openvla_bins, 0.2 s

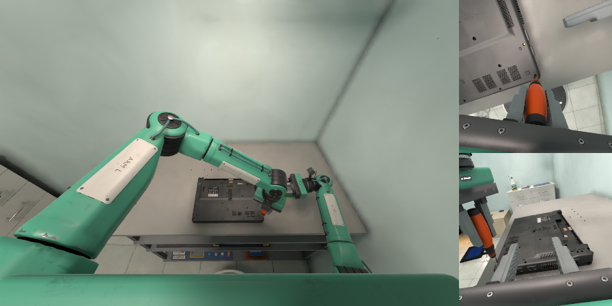R 227 164 734, -99 9 8, -1 -72 69, 50. L 153 243 658, 0 70 72, 87 35 -34, 26. Base. Head 0 46. Camera 762, 0 -69 -72

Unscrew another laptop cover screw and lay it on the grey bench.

128 128 128 128 128 128 116 128 128 128 128 64 62 0 128 128 128 128 128
